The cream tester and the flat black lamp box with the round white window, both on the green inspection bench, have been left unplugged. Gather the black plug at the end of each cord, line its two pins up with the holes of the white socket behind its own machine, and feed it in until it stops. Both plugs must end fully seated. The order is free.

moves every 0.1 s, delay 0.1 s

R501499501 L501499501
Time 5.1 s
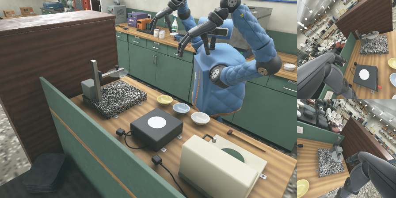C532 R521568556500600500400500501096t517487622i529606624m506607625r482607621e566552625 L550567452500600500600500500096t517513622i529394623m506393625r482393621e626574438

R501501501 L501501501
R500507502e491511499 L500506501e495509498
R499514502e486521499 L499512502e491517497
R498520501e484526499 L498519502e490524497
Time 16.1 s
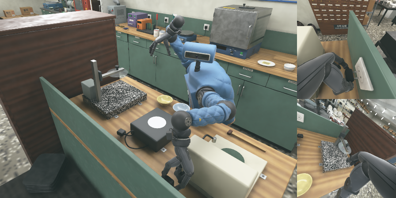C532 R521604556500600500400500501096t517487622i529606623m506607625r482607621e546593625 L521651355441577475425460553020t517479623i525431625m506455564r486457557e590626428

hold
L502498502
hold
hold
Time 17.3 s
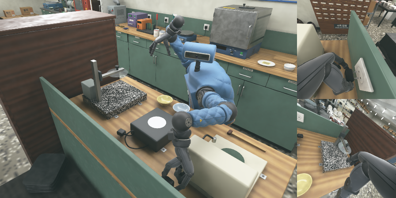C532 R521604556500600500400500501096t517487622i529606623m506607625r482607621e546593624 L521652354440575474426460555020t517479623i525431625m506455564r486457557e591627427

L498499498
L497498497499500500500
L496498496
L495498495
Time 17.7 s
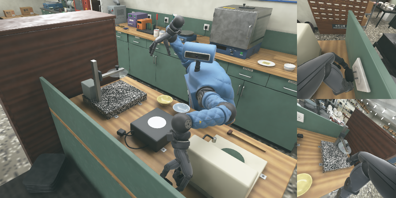C532 R521604556500600500400500501096t517487622i529606623m506607625r482607621e546593625 L519652353440575473427461556020t516479623i525431625m506455564r486457557e589627427

L495498494
L496499496
hold
hold
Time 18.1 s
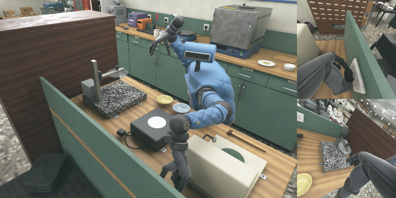C532 R521604556500600500400500501096t517487622i529606623m506607625r482607621e546593624 L517652351440575474427461556019t515479623i525431625m506455564r486457557e586626428

hold
L501499501t503488498i499513497
L502498502t501500500i500501500
L505497505498499501500t500501500i500499500
L507495509497498502500t500501500i500499500
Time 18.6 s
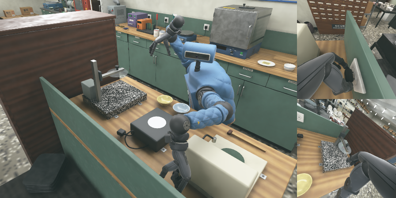C532 R521604555500600500400500501096t517487622i529606623m506607625r482607621e546593624 L518652351439575473427461556021t515481623i526430625m506455564r486457557e588626427

L508493511496498503500t500501500i500499500
L508492511496498503500t500503500i500498500
L508493511496498503500t501508500i501491499m500501504r500501504
L505494512496498503500t501509500i501487499m500500506r500502506
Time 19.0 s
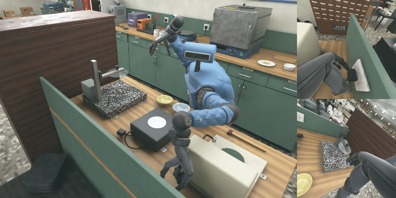C532 R522604556500600500400500501096t517487622i529606623m506607625r482607621e546593625 L520650355437570467427461556025t515483623i526426625m506455564r486457557e596628426

L493496519i501491500m500500506r500502507
L482498523i500497500m500500506r500501505
L482498514m500501505r500501504
L489498501i500501500
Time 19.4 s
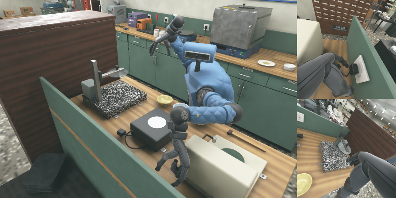C532 R521604556500600500400500501096t517487622i529606623m506607625r482607621e546593624 L515649362436568464427461556038t516490623i527416625m506456572r487459565e595627427

L493497495m500500502
L491497493
L489498492
L488498491i500503501
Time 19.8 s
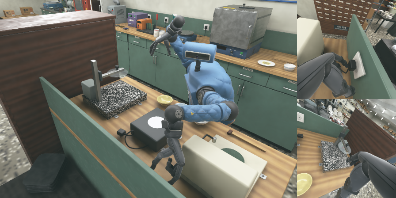C532 R522604556500600500400500501096t517487622i529606623m506607625r482607621e546593624 L513648361438569464425461553039t516491623i527414624m506456575r487460566e590625428

hold
Li500505501
hold
Li499507500
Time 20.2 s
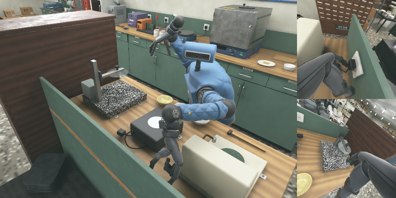C532 R522604556500600500400500501096t517487622i529606623m506607625r482607621e546594624 L512648361439570463424461552040t516491623i527413625m506456575r487460566e588624428

L494499494
L500499499i499508500
L505498505
L504496508498507499500i499509500
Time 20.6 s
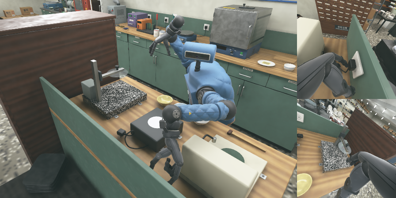C532 R521604555501600500400501501096t517487622i529606623m506607625r482607621e546594624 L513649361438569463425461553039t516491623i527415625m506456575r487460566e589625428

L500493510499509494500i500504500
L494489513499513489500i500497500
L488489519499517485500i500495500
L483490526498520482500
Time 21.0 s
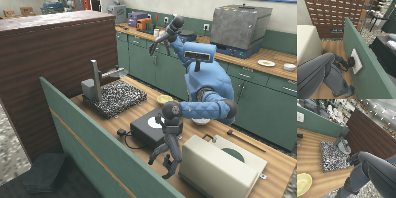C532 R521604556500600500400500501096t517487622i529606623m506607625r482607621e546593625 L510646367443578473431473567037t516491623i527419625m506456575r487460566e589622429

L479491532498521481500
L475493538499520481500
L472495543499520481500
L470497546499520481500
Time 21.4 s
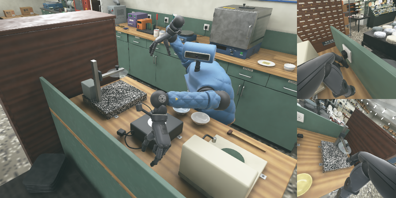C532 R521604556500600500400500501096t517487622i529606623m506607625r482607621e546593624 L500644384462591486450493586037t516491623i527417625m506456575r487460566e580613436

L470499547499519482500
L470501546499518483500
L471503544499517484500
L473504544499517484500
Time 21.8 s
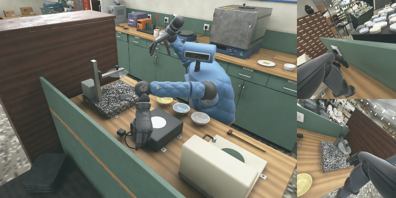C532 R521604556500600500400500501096t517487622i529606623m506607625r482607621e546593624 L487646403485598491475505597037t516491623i527417625m506456575r487460566e566608445

L473505544500517484500e465501520
L473506545500518484500e463507518
L473509546499518483500e462510520
L474511546499519482500e462513521
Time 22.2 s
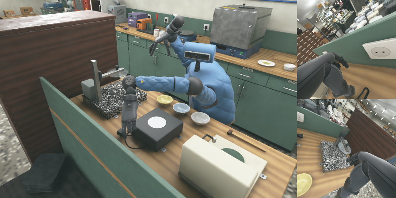C532 R521604556500600500400500501096t517487622i529606623m506607625r482607621e546593624 L477649420505600492500508600037t516491623i527417625m506456575r487460566e556608451

L476512544499520481500e463513524
L480514539499520481500e467516522
L484515535499520481500e471522516
L490517528499519482500e475526508
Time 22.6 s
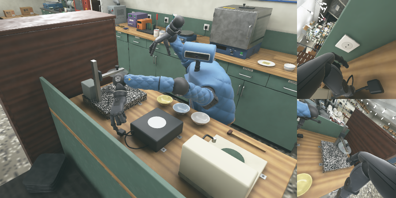C532 R521604556500600500400500501096t517487622i529606623m506607625r482607621e546593624 L466656440533593483535505594037t516491623i527417625m506456575r487460566e539615462

L494516521499518483500e482525504
L498512513499513487500e488519503
L501507508499508492500e492511503
L502502504500504496500
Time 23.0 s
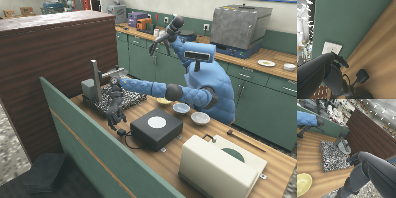C532 R521604556500600500400500501096t517487622i529606623m506607625r482607621e547593624 L465662446547584473553497584037t516491623i527417625m506456575r487460566e533622462

L501499502
hold
hold
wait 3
L502498500
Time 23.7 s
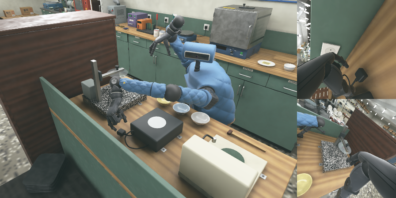C532 R521604556500600500400500501096t517487622i529606623m506607625r482607621e546593624 L465662446547584473554496584037t516491623i527417625m506456575r487460566e533623462

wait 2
L501498501
hold
L501505501t500494500i499505500
L502516501500501501500
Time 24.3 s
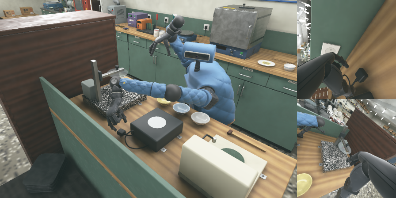C532 R521604556500600500400500501096t517487622i529606623m506607625r482607621e546593624 L465662446547584473554496584037t516491623i527417625m506456575r487460566e533623462

L502523501i499505500
L502523501t501497500i500505500
L501518501t500497500i499505500
L501511501t500497500i499505500
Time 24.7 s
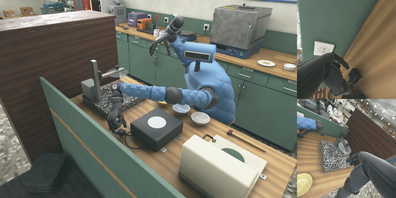C532 R521604556500600500400500501096t517487622i529606623m506607625r482607621e546593624 L465672446547584473555497583028t517484623i526425625m506456575r487460566e533626459

L502505501t500497500i500505500
Lt500496500i499505500
Lt500496500i499505500
Lt500500501i499505500
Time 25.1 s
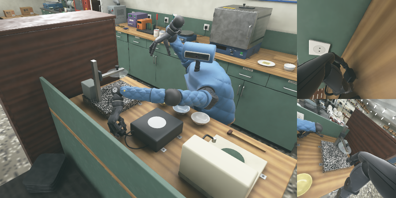C532 R521604556500600500400500501096t517487622i529606623m506607625r482607621e546593624 L465675446547584473555497583022t517481623i526430625m506456575r487460566e533627459

Lt501492499i500508498m500500499r500500499
Lt502481496i499517494m500500497r500500497
L502496501t503472492i498523491
L504492500t503474493m500500497r500500497
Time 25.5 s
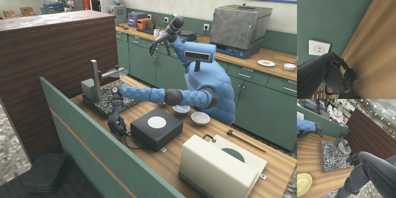C532 R521604556500600500400500501096t517487622i529606623m506607625r482607621e546593624 L465675446547584473555496583018t516480623i525433624m506456573r487460564e533627459

L508486497t504473493i498525491m500500497r500500497
L512479495t506474493m500500497r500500497
L511479495m500500497r500500497
L506488498
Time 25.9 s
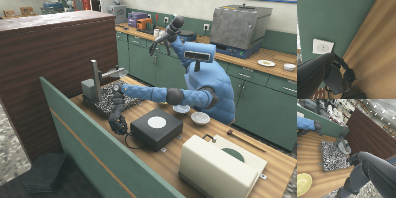C532 R521604556500600500400500501096t517487622i529606623m506607625r482607621e547593624 L468670444546584473555497583017t514478623i525433625m506456570r487460561e536625457

Li498525490m500500497r500499497
hold
L501498501499500500500t507474493m500500497
L501496501499499502500m500500497r500499499
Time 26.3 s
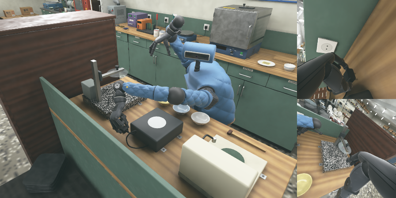C532 R521604556500600500400500501096t517487622i529606623m506607625r482607621e546593624 L469667444546584473555497583017t514478623i525433625m506456566r487459557e537623456

L500493500499496505500
L499489498499492511500
L497485496499488517500
L497482493498486521500
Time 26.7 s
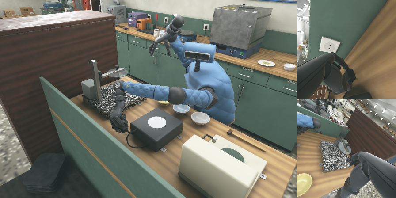C532 R521604556500600500400500501096t517487622i529606623m506607625r482607621e547593624 L468665443538589475548504588017t515479623i525433625m506456563r487458557e539622455

L497482492498484523500
L498483491498484524500
L499483490498484524500
L500485490498483523500
